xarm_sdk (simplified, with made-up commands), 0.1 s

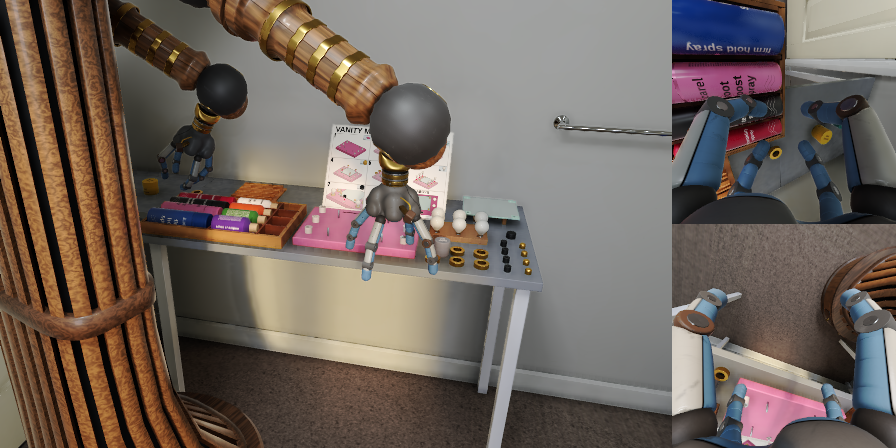R 410 -458 95, 0 0 -100, 0 100 0, 195, tips 0 -110 179, 109 0 179, 0 109 179, -109 0 179. L 462 317 124, -18 44 -88, -88 33 34, 73, tips 0 46 179, 46 0 179, 0 -46 179, -46 0 179. Base. Camera -580 -942 653, 77 50 -40, 55 -84 2
right.set_servo_cartesian([409.6, -458.2, 95.4, 179.9, -0.1, -180.0])
right.set_gripper_position(850)
right.move_thumb(0.0, -109.6, 178.9)
right.move_index(109.4, 0.0, 179.0)
right.move_middle(0.0, 109.4, 179.0)
right.move_ring(-109.4, 0.0, 179.0)
left.set_servo_cartesian([462.0, 316.6, 124.1, 158.8, 19.1, -117.9])
left.set_gripper_position(317)
left.move_thumb(0.0, 46.1, 178.9)
left.move_index(46.0, 0.2, 178.5)
left.move_middle(-0.2, -46.4, 179.0)
left.move_ring(-46.1, -0.2, 178.5)
base.move(0.0, 0.0, 0.0)

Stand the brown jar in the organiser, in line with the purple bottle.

right.set_servo_cartesian([409.8, -458.1, 95.3, 179.9, -0.1, -180.0])
left.set_servo_cartesian([461.3, 368.9, 123.4, 161.9, 17.3, -116.9])
left.set_gripper_position(319)
left.move_thumb(0.0, 46.2, 178.8)
left.move_index(46.1, 0.2, 178.5)
left.move_middle(-0.3, -47.0, 179.1)
left.move_ring(-46.2, -0.2, 178.5)
